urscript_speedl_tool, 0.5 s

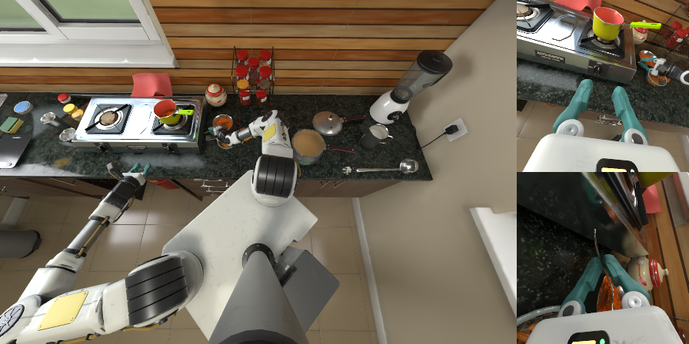R -273 851 592, -74 38 56, -15 -90 42, 1. L -492 678 288, 0 45 89, 100 0 -1, 29. Camera 912, 0 93 36, 100 0 0

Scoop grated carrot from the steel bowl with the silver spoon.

speedl(in_tool([-0.004, 0.001, 0.001, -0.01, -0.04, -0.07]), a=5) # right
rq_move(255) # right
speedl(in_tool([0.000, 0.000, 0.000, 0.00, 0.00, 0.00]), a=5) # left
rq_move(152) # left
